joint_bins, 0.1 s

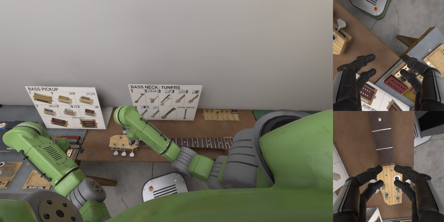R joints -41 -5 40 84 105 165 -9, 381 72 121, 1 2 -100, -91 41 0, 23, tips 19 -20 147, 18 20 147, -18 20 147, -18 -19 147. L joints 35 -28 78 61 123 145 20, 386 412 134, 0 -1 -100, -39 92 -1, 55, tips 19 36 147, 18 -36 147, -18 -36 147, -18 35 147. Torso joints 833. Base. Head -16 57. Camera 100 -16 786, 52 -15 -84, -28 -96 0

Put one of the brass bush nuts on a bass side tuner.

141 112 143 128 128 128 126 48 128 128 128 128 128 128 128 128 128 128 128 128 128 128 128 128 128 128 128 112 128 128 128 128 128 128 128 128 128 128 128 128 128 128 128 128 128 128
